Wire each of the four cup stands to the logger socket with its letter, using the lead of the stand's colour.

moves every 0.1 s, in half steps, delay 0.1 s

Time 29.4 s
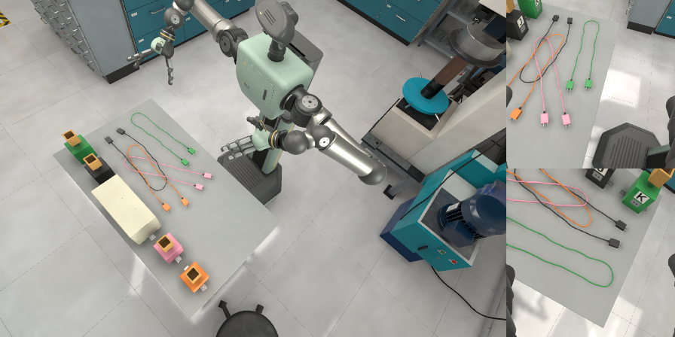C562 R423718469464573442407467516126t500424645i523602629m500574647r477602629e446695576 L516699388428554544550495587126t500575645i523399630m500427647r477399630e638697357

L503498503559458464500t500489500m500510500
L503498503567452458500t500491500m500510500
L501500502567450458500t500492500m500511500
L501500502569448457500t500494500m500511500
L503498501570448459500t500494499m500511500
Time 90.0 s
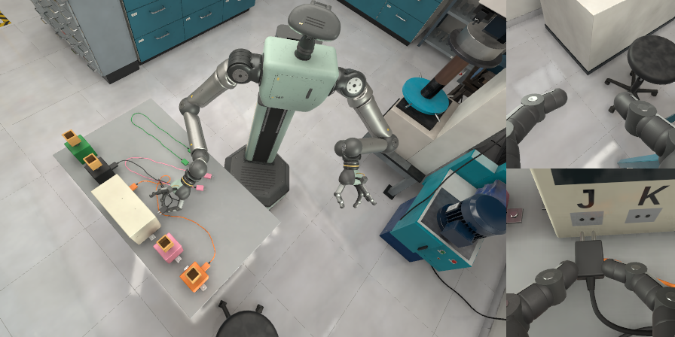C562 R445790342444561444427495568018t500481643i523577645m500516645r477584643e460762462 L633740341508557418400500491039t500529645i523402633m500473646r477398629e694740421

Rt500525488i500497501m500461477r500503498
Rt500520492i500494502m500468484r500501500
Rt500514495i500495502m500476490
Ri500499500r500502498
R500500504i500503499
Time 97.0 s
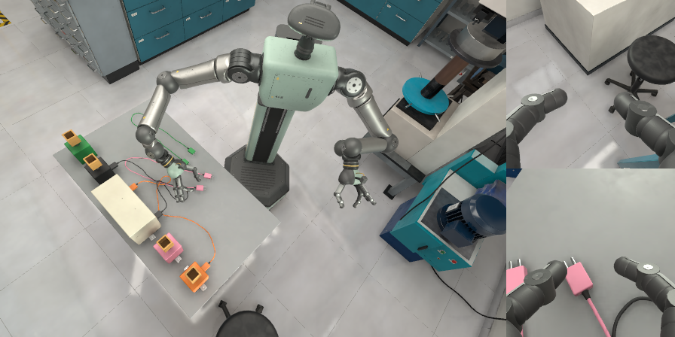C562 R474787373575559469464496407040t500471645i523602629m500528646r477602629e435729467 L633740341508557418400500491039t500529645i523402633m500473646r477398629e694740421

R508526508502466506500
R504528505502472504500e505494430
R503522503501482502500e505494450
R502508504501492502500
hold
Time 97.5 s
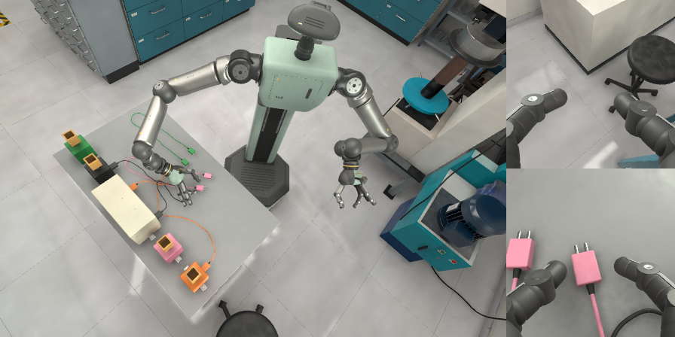C562 R474793373578561485484496401040t500471645i523602629m500528646r477602629e435727454 L633740341508557418400500491039t500529645i523402633m500473646r477398629e694740421

R503498503
hold
hold
hold
R504498500
hold
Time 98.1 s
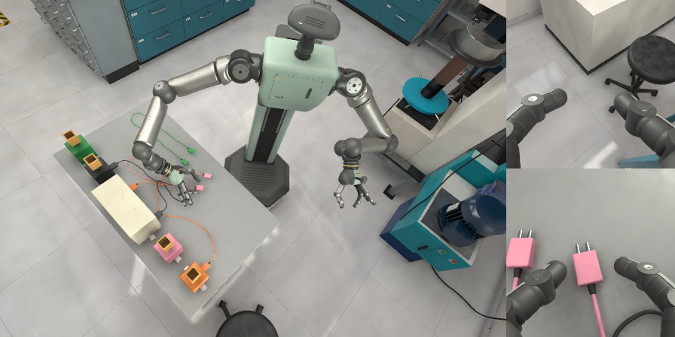C562 R474793373578561486485496401040t500471645i523602629m500528646r477602629e436727453 L633740341508557418400500491039t500529645i523402633m500473646r477398629e694740421

hold
hold
R502512504e500498496
R502524506499498503500t500507499i500499501m500489498r500498502e499496494
R502526506t500501500i500500499m500499500r500501500e501500493
R502522504t500504500i500499500m500494499r500500501e501500493
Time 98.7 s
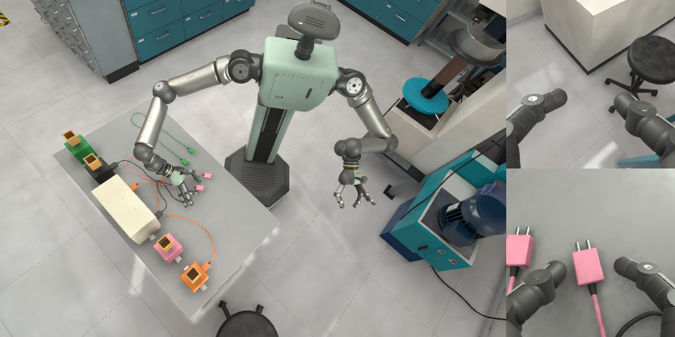C562 R475796374578562486485496401037t500471645i523602629m500526646r477602629e435727452 L633740341508557418400500491039t500529645i523402633m500473646r477398629e694740421

R502514504t500516495i500498502m500478492r500497503e500498496
R502504504t500502501i500502498m500498501r500500499e498496496
Rt500503501m500500502r500501499
Rt500511497i500502498m500486495r500498501
R503504501t500524490i500499501m500463479r500495504
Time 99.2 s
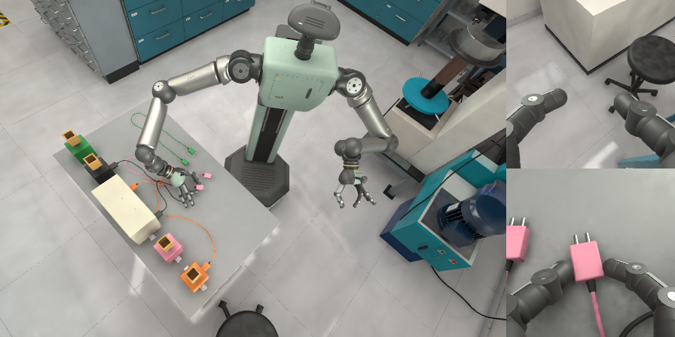C562 R475799374577562486486496401024t500477644i523599632m500519646r477602629e435726451 L633740341508557418400500491039t500529645i523402633m500473646r477398629e694740421

R503504501t500535480i500496503m500453465r500494505
Ri500494504m500456468r500494505
Rt500536480i500494505m500455468r500494505
R502500504500502500500i500493504r500494505
R502480504500506500500i500493504m500455467r500494505
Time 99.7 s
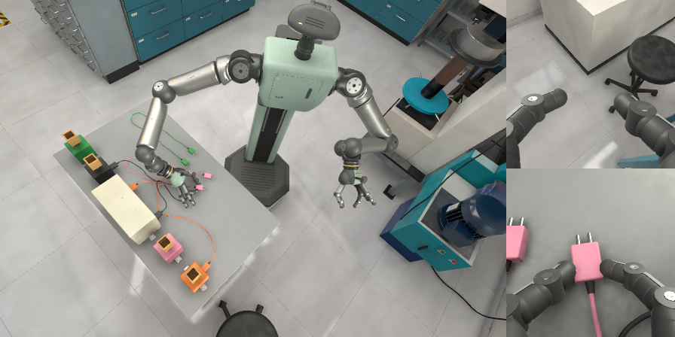C562 R475799374577562486485495401018t500479643i523593637m500515644r477600631e435726452 L633740341508557418400500491039t500529645i523402633m500473646r477398629e694740421

R502460504499512498500i500493504m500454467r500494505
R500454504499520498500t500533482i500493504m500456470r500493505e479458548
R501460506498524496500t500528487i500493504m500462478r500493504e479450553
R500464504498524496500t500522491i500493504m500469485r500493504
R499472503498518496500i500494503m500470485r500493504
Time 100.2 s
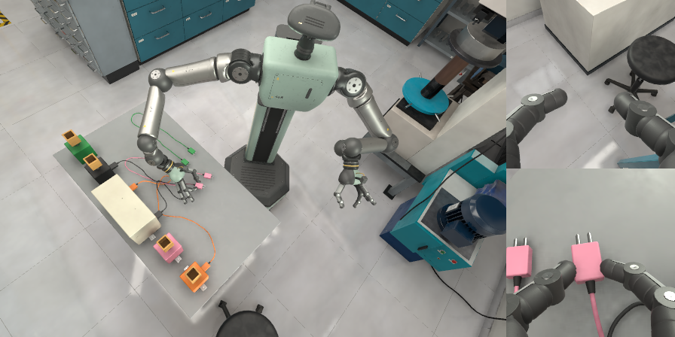C562 R474790374575560473470495405018t500480643i523582643m500515645r477589639e430714465 L633740341508557418400500491039t500529645i523402633m500473646r477398629e694740421

R501478502497514497500t500517494m500476489r500493504
R501482502497512499500t500516494m500476489r500493504
R502482504499512498500i500499500r500493504e494482518
R503482503499512498500r500494503e499506524
R502484506499510498500e504520529
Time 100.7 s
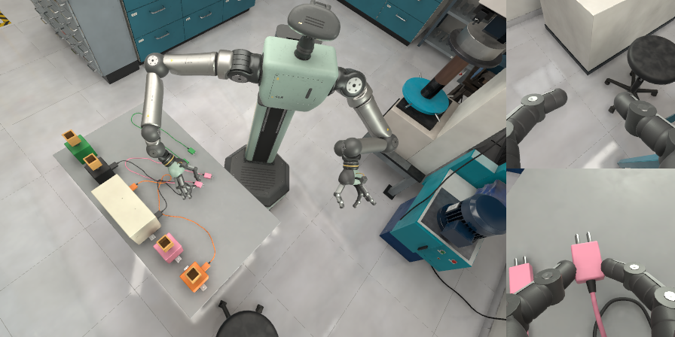C562 R474785374572559463458496409019t500479644i523577646m500516646r477580644e428708471 L633741341508557418400500491039t500529645i523402633m500473646r477398629e694740421

R498476505497516497500e511538545
R496464506497526497500e521558569
R490454507498534496500
R483452507498536496500
R479454507497536497500
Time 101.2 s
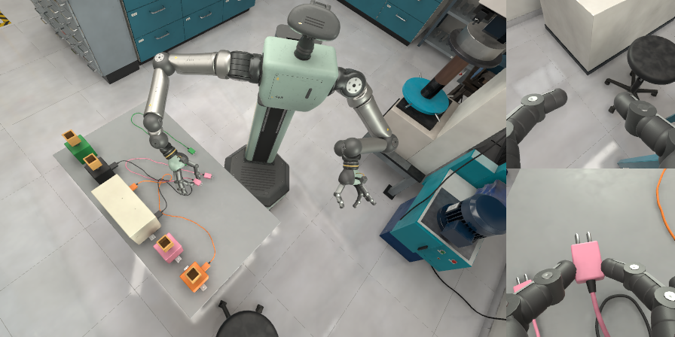C562 R472777374563556447438495422019t500479644i523577646m500516646r477577646e435722489 L633740341508557418400500491039t500529645i523402633m500473646r477398629e694740421

R474458505497536497500
R469464504497536497500
R463472505497538499500
R459478507497538499500
R459484507497536499500e528518534
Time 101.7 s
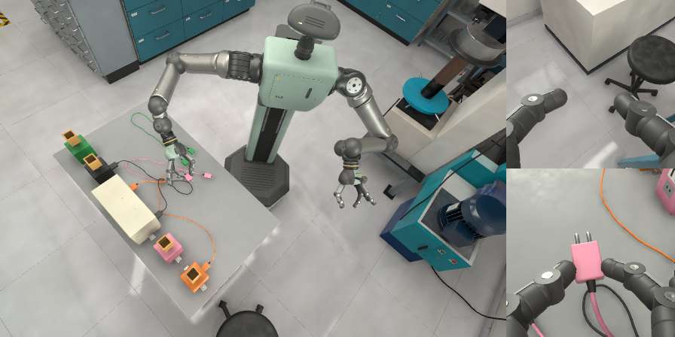C562 R463768375544554428417495445019t500479644i523577646m500516646r477577646e442730501 L633740341508557418400500491039t500529645i523402633m500473646r477398629e694740421

R457492506498536501500
R457498506500536500500
R456502504500538500500
R457506501500538500500
R459510500501536502500
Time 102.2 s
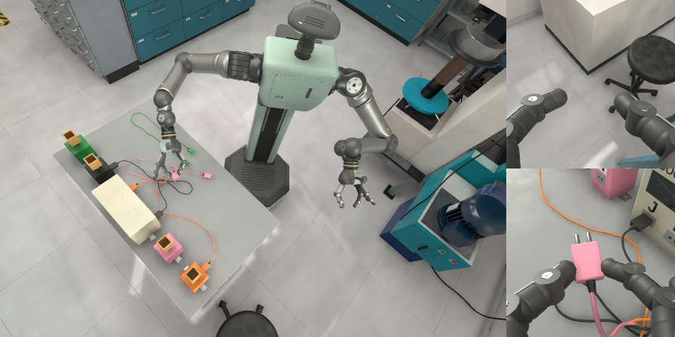C562 R449767376514553416402496481019t500479644i523577646m500516646r477577646e451737510 L633740341508557418400500491039t500529645i523402633m500473646r477398629e694740421

R458514498503536501500
R461516495503536501500
R462518492503538501500e506520489
R464522492503538501500i500501500e504520483
R467524488502538499500t500518493m500474488e502524475
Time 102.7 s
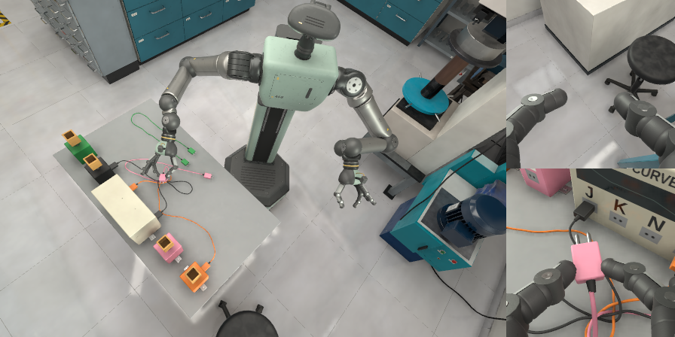C562 R438771374487555417401496512019t500479644i523577646m500516646r477577646e454742509 L633740341508557418400500491039t500529645i523402633m500473646r477398629e694740421

R470526485504536498500t500516494m500477489e504528468
R471528484504536500500e503528462
R473530483504536500500e512540458
R477532482504536498500t500518493m500474488e529558451
R479534481504536498500e533558445
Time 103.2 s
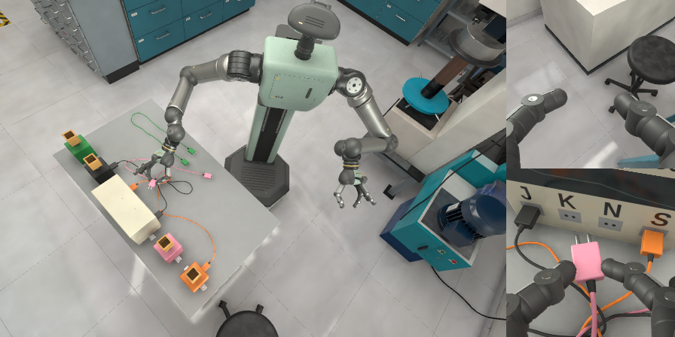C562 R427780369458558430413496549019t500479644i523578645m500516646r477577646e458754497 L633740341508557418400500491039t500529645i523402633m500473646r477398629e694740421

R482534479504536498500t500522491m500469484r500501500e523544442
R485532480504532498500t500518493m500474488r500499500e500518445
R486528482504526498500e482498453
R486520488502516499500t500516494m500477489r500499500e479490467
Rr500501499
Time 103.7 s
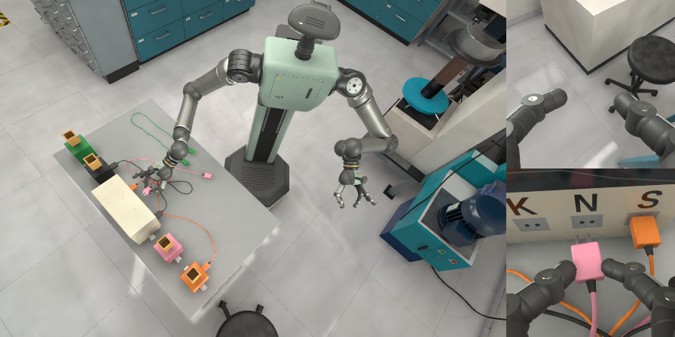C562 R422788363442561446429496570019t500479644i523578645m500516646r477576646e459759485 L633740341508557418400500491039t500529645i523402633m500473646r477398629e694740421

hold
hold
R501498502
R499500498500504500500
R494500492500510500500
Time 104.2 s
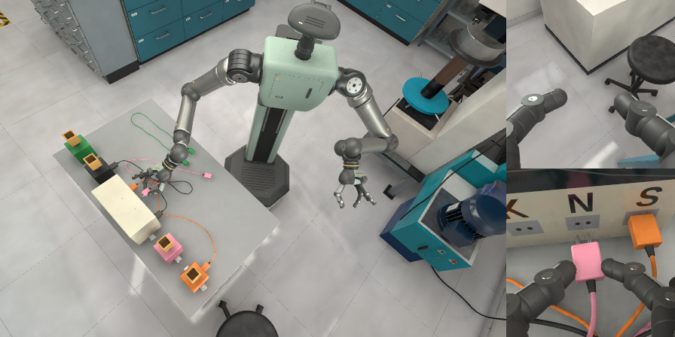C562 R421790363441561448431496572019t500479644i523578645m500516646r477577645e458758484 L633740341508557418400500491039t500529645i523402633m500473646r477398629e694740421

R491500489500510500500
R490500487500506500500
R489500490
R490498491
R492496492
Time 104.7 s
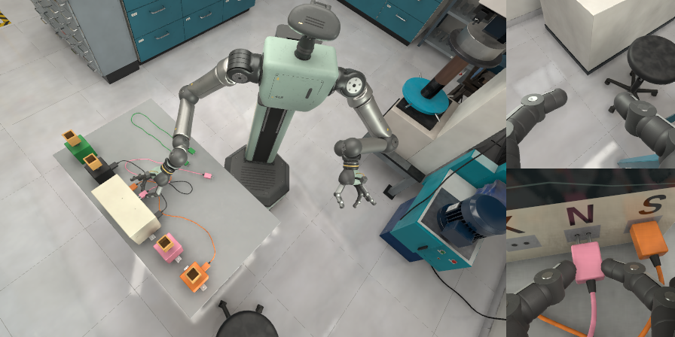C562 R419791359438562452436496577019t500479644i523578645m500516646r477577645e456758478 L633740341508557418400500491039t500529645i523402633m500473646r477398629e694740421

R491496493t500518493m500474488
R490500491t500522491m500469484
R490500491498500501500t500525488m500464479
R486498488t500529486m500460475
R486498487t500531483m500456470
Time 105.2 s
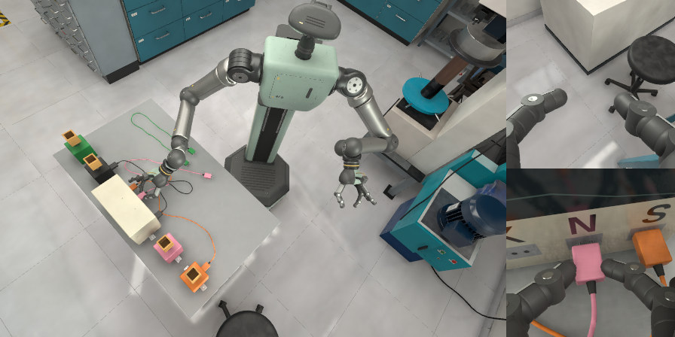C562 R417790358438562451436496576019t500480644i523578645m500516645r477577645e457759477 L633740341507557418400500491039t500529645i523402633m500473646r477398629e694740421

R483498486t500534481m500452465
R483496486
R483496486t500532482m500452464
hold
R487496490
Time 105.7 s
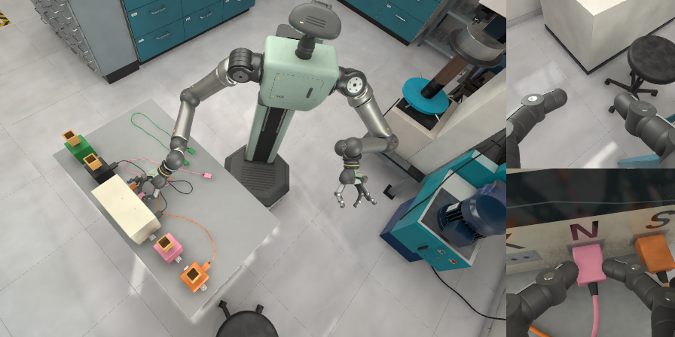C562 R416791357438562452436495576018t500482642i523578645m500517645r477577645e457759475 L634740341507557418400500491039t500529645i523402633m500473646r477398629e694740421

R497496503
R504496509
R504496509
Rt500531483m500453466
Rt500528486m500457472r500499501
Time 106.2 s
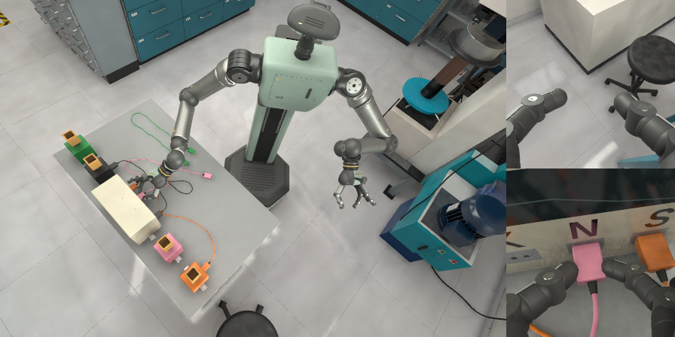C562 R417791357438561451436496576018t500481643i523578645m500516645r477577645e457759476 L633741340508557418400500491039t500529645i523402633m500473646r477398629e694740421

Rr500500501
R502496504t500517493m500474487
R500498500t500502499m500497499r500500499
R499498498t500500499m500500501r500500499
R500498500t500500499m500501500
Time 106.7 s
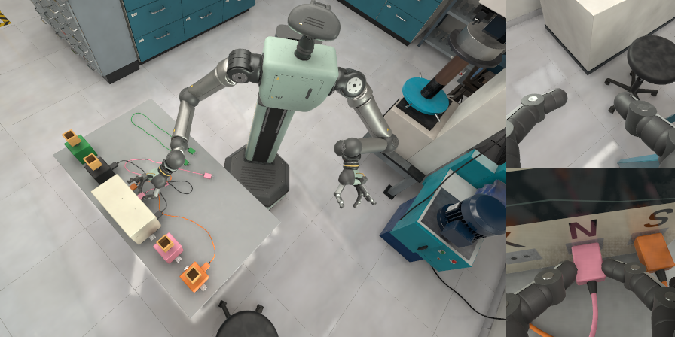C562 R417791357438561451436496576020t500480643i523578645m500517646r477577646e457759476 L633740341508557418400500491039t500529645i523402633m500473646r477398629e694740421

R502498504t500500499
R506496508t500499500m500500499
R514492518500496500500t500497500i500503499m500503499r500503499e493492518
R526488530498490501500m500504500e497492538
R534488540497482503500t500497500e510496559
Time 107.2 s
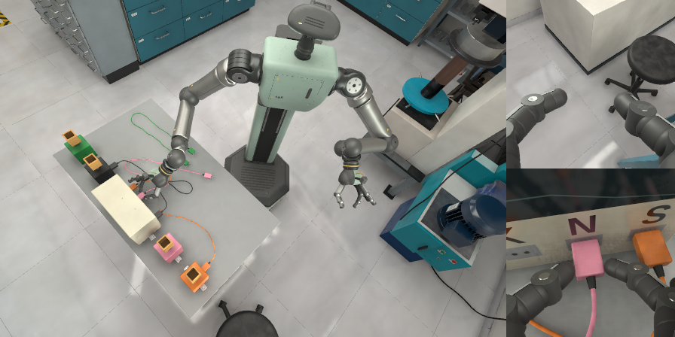C562 R419790359439561450434496575026t500477643i523580645m500520646r477579644e456758481 L633740341508557418400500491039t500529645i523402633m500473646r477398629e694740421

R534490544495472504500t500494501i500510494m500506501r500511494e521498574
R532492545495466504500i500511493m500506500r500516490e523492579
R530492546494464502500t500496501i500512492m500505500r500516490e519482579
R528494545494464502500t500498501i500512491m500503500r500513491e511470576
R527496547496464502500i500511491r500509494
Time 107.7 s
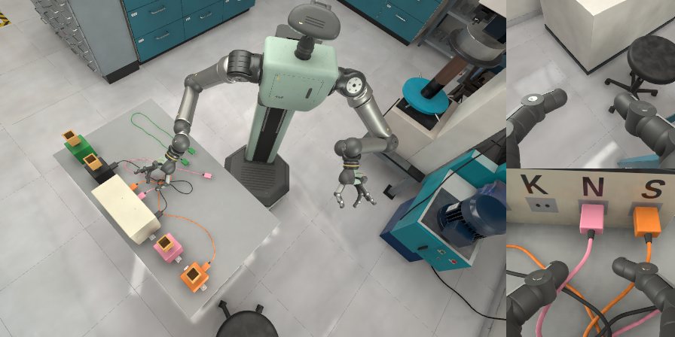C562 R428787371454557432416496553038t500471644i523592638m500527646r477595635e461754503 L633740341508557418400500491039t500529645i523402633m500473646r477398629e694740421

R527496547496464502500i500509493
R527496547496462502500r500503498
R527496547496462502500
R527496547496464500500e526482545
R525498548497464499500e539504535
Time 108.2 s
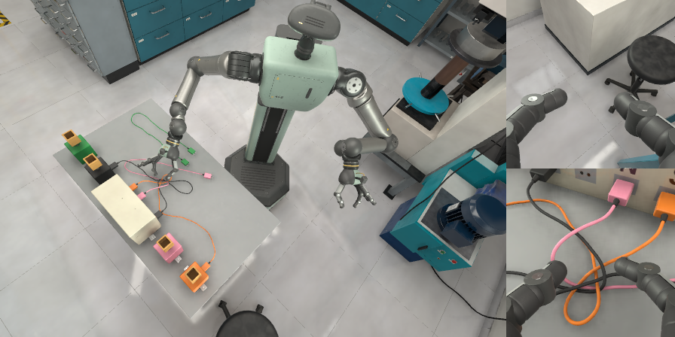C562 R435787382477554419403495524040t500470645i523603629m500528646r477602629e463744517 L633740341508557418400500491039t500529645i523402633m500473646r477398629e694740421

R525498548497462499500r500501499e534508524
R525500548499462498500e526506515
R523502549500464500500e515502509
R523500549500462500500e496484511
R522500547502462499500e485482506
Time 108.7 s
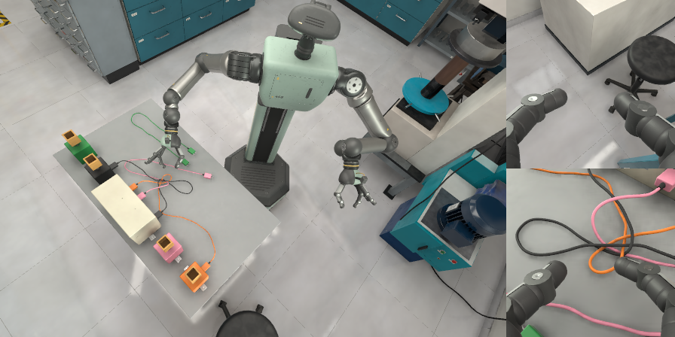C562 R443787396506553415401495490040t500471645i523603629m500528646r477601630e471745524 L633740341508557418400500491039t500529645i523402633m500473646r477398629e694740421

R522500547503464501500r500502498e484486498
R522502547504464500500e482490494
R524502546504462500500e476486491
R524502546504462500500e467474495
R522502547505464502500
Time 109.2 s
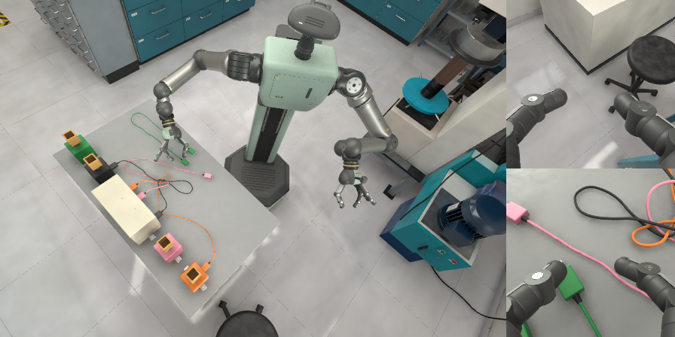C562 R450788409535555424410495456040t500471645i523603629m500528646r477601631e467741524 L633740341508557418400500491039t500529645i523402633m500473646r477398629e694740421

R525504548505462502500
R524506546504462505500
R524508546504464505500
R523514543506466504500
R518520532503474503500
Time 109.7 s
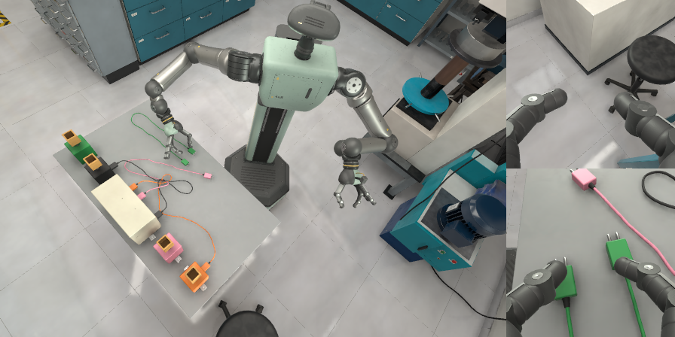C562 R456790422556559442431495428040t500471645i523603629m500528646r477601631e457730523 L633740341508557418400500491039t500529645i523402633m500473646r477398629e694740421

R511520521503482501500
hold
R502500504501498502500
hold
hold
